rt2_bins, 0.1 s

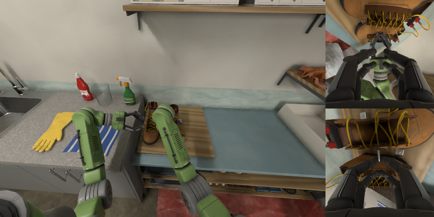R 609 46 147, 53 6 -85, -85 1 -53, 2, tips 18 -9 147, 18 8 147, -18 5 148, -18 -7 148. L 546 154 230, 35 -83 -44, 83 4 56, 15, tips 19 15 146, 18 -15 146, -18 -15 147, -18 15 147. Base. Camera 116 15 723, 74 4 -67, 6 -100 1

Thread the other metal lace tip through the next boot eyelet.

0 125 128 133 142 133 128 255 128 128 128 128 128 128 128 128 128 128 129 127 128 128 128 128 128 128 226 128 128 128 128 128 128 128 128 128 128 128 128 128 128 128
